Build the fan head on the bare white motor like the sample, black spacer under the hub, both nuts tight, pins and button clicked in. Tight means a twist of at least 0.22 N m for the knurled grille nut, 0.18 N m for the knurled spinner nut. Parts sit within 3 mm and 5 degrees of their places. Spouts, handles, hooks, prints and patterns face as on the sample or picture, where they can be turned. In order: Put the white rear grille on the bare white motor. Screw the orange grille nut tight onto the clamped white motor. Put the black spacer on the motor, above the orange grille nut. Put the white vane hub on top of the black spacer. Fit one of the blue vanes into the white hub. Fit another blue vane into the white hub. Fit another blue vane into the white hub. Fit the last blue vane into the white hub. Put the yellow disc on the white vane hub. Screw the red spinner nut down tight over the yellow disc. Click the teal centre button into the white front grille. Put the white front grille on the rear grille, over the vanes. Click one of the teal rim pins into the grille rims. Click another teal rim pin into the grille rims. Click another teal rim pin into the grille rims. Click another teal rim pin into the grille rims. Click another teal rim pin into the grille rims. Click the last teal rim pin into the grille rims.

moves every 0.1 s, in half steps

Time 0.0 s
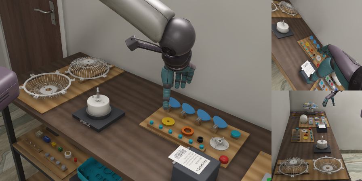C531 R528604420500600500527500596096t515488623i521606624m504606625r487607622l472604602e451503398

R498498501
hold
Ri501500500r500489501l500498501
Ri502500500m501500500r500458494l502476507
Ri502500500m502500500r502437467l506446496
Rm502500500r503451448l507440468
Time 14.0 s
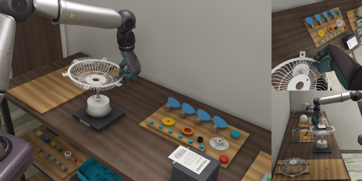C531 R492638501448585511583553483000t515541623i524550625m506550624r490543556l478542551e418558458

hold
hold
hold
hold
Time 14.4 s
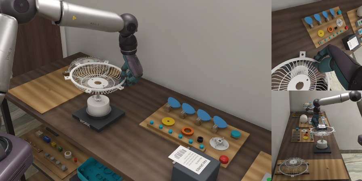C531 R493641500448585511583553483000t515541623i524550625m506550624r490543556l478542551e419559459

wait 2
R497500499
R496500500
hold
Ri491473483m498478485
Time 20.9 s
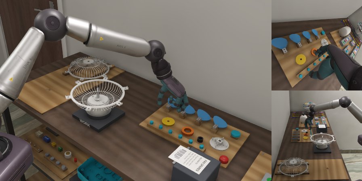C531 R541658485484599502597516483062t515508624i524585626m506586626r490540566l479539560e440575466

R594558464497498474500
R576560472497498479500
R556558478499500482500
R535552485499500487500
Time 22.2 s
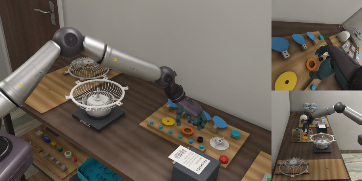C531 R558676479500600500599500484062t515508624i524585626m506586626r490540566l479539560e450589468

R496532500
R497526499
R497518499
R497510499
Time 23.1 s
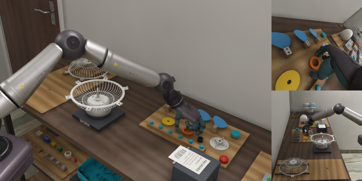C531 R558682479500600500599500484062t515508624i524585626m506585626r490540566l479539560e451591469

hold
Ri500496500m500495500
Rt500504500i500495500m500495500
Rt500504500i500495500m500494500
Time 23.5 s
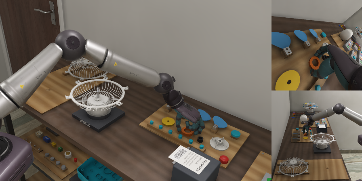C531 R558682479500600500599500484048t515515624i524579626m506578626r490540566l479539560e451591469

Ri500495500m500494500
Rt499504500i500494500m500494500
Ri500494500m500494500
Rt500499500i500497500m500499500
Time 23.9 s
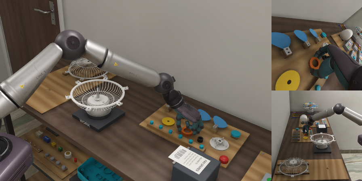C531 R558681479500600500599500484041t515517624i524573626m506573626r490540566l479539560e451591469

Rt501508499i499496499m500496498r500500499l500500499
Rt502517497i499493498m500493497r500500497l500500497
Rt502524495i499491498m500490497
Ri499491498r500500497l501500497
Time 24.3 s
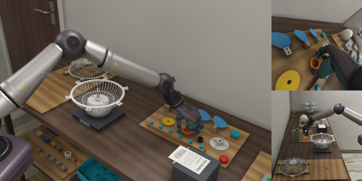C531 R558682479500600500599500484038t515519624i524572625m506572625r490540564l479540557e451591469

Ri499489498m500489497r500500497
Rr500500497l501501498
Rr500500497l500500498
hold
Rr500501497l500500498
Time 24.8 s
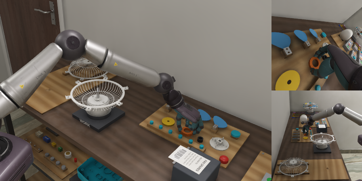C531 R558682479500600500599500484038t515519624i525572625m507572625r490540560l479540554e451591469

R499494498
R499478498
R499458498t502523495r500501498l500501498
R497432499
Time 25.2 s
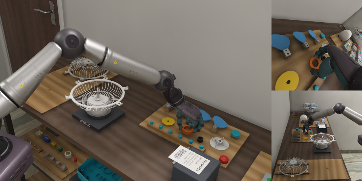C531 R558678479500600500599500484038t515519624i525572625m507572625r490541557l479541552e451590469

R497416499
R497408499r499502499l500501499
R497412499
R497426499
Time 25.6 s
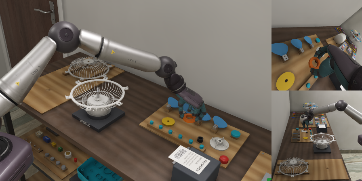C531 R558664479500600500599500484038t516519624i525572626m507572625r490543556l478542550e448584466

R497442499
R499464498
hold
hold
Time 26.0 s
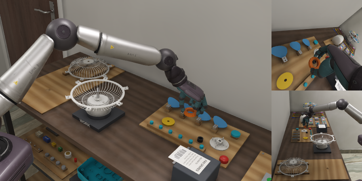C531 R558658479500600500599500484038t516519624i525572626m507572625r490543556l478542550e447581465

R497496499
hold
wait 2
B500499499
B500493491
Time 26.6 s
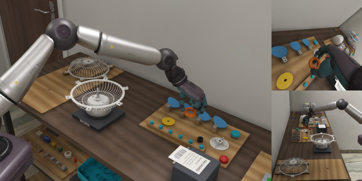C531 R559658479500600500599500484038t516519624i525572626m507572625r490543556l478542550e447581465

B499482477
B497469461
B495457447
B494449437
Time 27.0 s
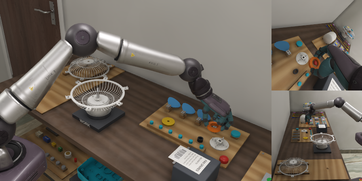C531 R580658451500600500596500471038t516519624i525572626m507572625r490543556l478542550e464581454

B493445431
B493445430
B493448434
B494454442
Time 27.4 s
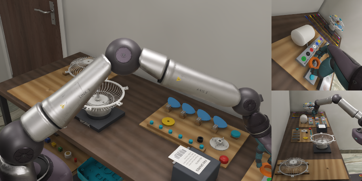C531 R608658401500600500588500453038t516519624i525572626m507572625r490543556l478542550e495581428

B496463453
B498475467
R495496503 B499488484
hold
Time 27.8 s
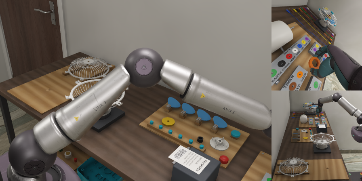C531 R616658380500600501584500445038t516519624i525572626m507572625r490543556l478542550e507580412

hold
hold
hold
hold
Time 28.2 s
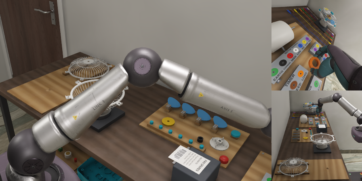C531 R615658381500600500584500446038t516519624i525572626m507572625r490543556l478542550e507581412

hold
hold
R496480500
R491466505500496500500
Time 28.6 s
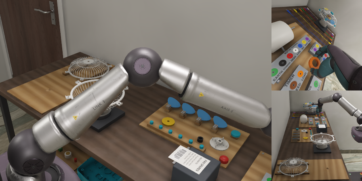C531 R615657380500600500584500446038t516519624i525572626m507572625r490543556l478542550e507581412

R471458523500484500500
R448462542500470500500
R422468566500456500500
R407472579500444500500
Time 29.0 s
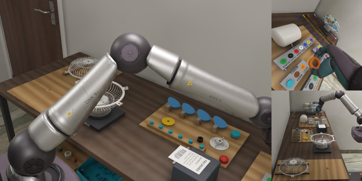C531 R607651387500600500592500461038t516519624i525572626m507572625r490543556l478542550e500571412

R395478588500434500500
R391480592500428500500
R387482594500424500500
R387484594500422500500
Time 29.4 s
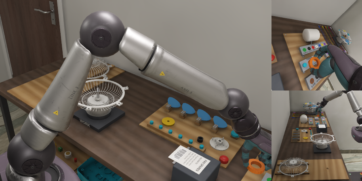C531 R589648403500600500600500501038t516519624i525572626m507572625r490543556l478542550e484556403

R389484593500420500500
R389486593503418501500
R391486592503414501500
R393486591503414501500
